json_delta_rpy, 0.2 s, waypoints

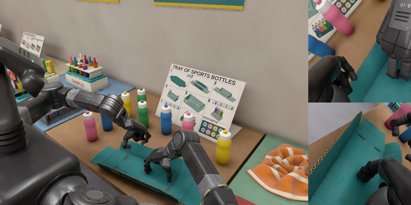R 422 -86 16, 1 1 -100, -9 100 1, 77, tips 15 -1 124, 24 92 126, 6 91 125, -10 40 66, -21 39 60. L 438 37 83, -15 5 -99, -93 32 15, 30, tips 16 -15 107, 16 -78 108, 6 -44 74, -10 -40 66, -21 -39 60. Base. Camera -103 -510 699, 68 56 -48, 61 -79 -4

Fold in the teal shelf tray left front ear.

{"right": {"position": {"x": 4.9, "y": -0.9, "z": -14.4}, "rotation": {"roll": -0.2, "pitch": 0.4, "yaw": 0.3}, "grip": 0.80, "thumb": {"thumb_x": 0.0, "thumb_y": 1.3, "thumb_z": 0.3}, "index": {"index_x": -0.2, "index_y": 0.7, "index_z": 0.0}, "middle": {"middle_x": 0.0, "middle_y": 2.4, "middle_z": 1.5}, "ring": {"ring_x": 0.0, "ring_y": 0.0, "ring_z": -0.4}, "little": {"little_x": 0.7, "little_y": 0.0, "little_z": -0.9}}, "left": {"position": {"x": 0.0, "y": -0.2, "z": 0.0}, "rotation": {"roll": -0.1, "pitch": 0.1, "yaw": 0.0}, "grip": 0.32, "thumb": {"thumb_x": -0.1, "thumb_y": 0.1, "thumb_z": 0.6}, "index": {"index_x": -0.1, "index_y": -0.2, "index_z": 0.1}, "middle": {"middle_x": 0.2, "middle_y": 0.0, "middle_z": 0.2}, "ring": {"ring_x": -0.1, "ring_y": -0.1, "ring_z": -0.9}, "little": {"little_x": -0.3, "little_y": 0.1, "little_z": -0.6}}, "base": {"forward": 0.0, "left": 0.1, "turn_left": 0.0}}
